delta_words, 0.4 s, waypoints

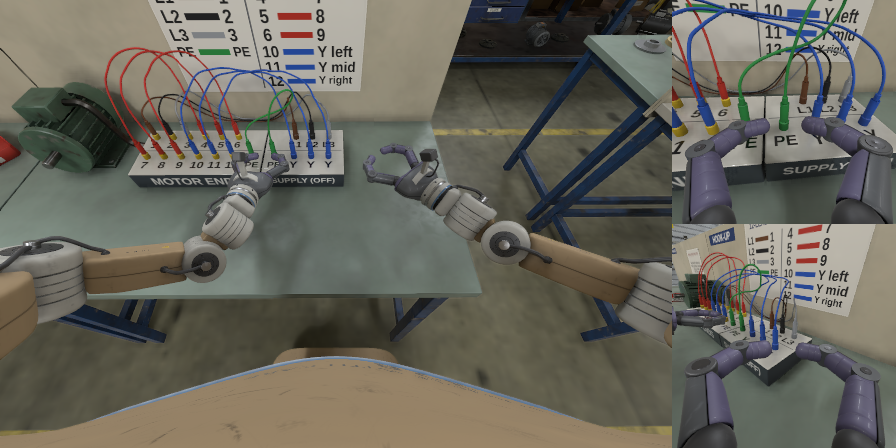R 86 414 450, -66 4 75, 75 1 66, 23, tips 0 -20 130, 0 19 130. L -171 457 492, 11 17 98, 99 -7 -10, 31, tips 0 26 131, 0 -22 131. Base. Head 0 57. Camera 565, 0 84 54, 100 0 0

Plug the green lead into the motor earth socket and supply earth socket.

R left 1 close 1t500499500i500500500 L left 21 up 5 near 84 tipnear 5 open 5t500501499i500496499 B500500500
